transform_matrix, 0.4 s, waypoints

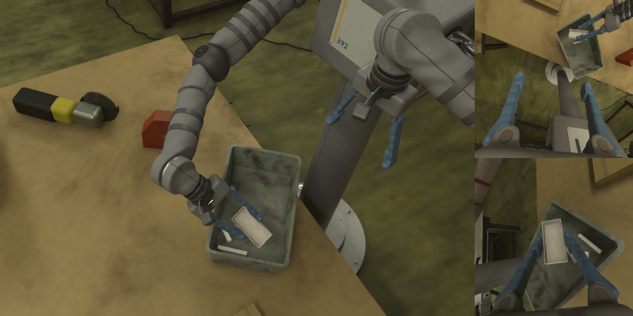R 511 99 854, -48 56 -68, 81 -2 -59, 46. L 358 211 1192, 0 0 -100, 6 -100 0, 124. Camera 954 470 1898, -42 -42 -80, -77 63 8
right matrix: 0.343 0.808 -0.479 0.511 0.828 -0.019 0.561 0.099 0.444 -0.589 -0.675 0.854; gripper: 0.046
left matrix: 0.998 0.062 -0.001 0.358 0.062 -0.998 -0.003 0.211 -0.001 0.002 -1.000 1.192; gripper: 0.124

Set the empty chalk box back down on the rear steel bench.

right matrix: 0.196 0.976 -0.096 0.628 0.684 -0.066 0.727 0.040 0.703 -0.208 -0.680 0.854; gripper: 0.045
left matrix: 0.998 0.062 -0.001 0.358 0.062 -0.998 -0.002 0.211 -0.001 0.002 -1.000 1.192
